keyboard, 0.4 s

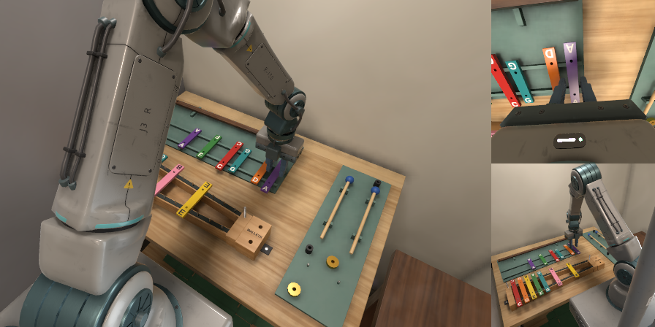R 87 574 511, -1 100 -1, 87 0 -50, 28. Camera 1436, 0 73 68, 100 -1 0

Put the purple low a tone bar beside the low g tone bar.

> f15 s1 x15
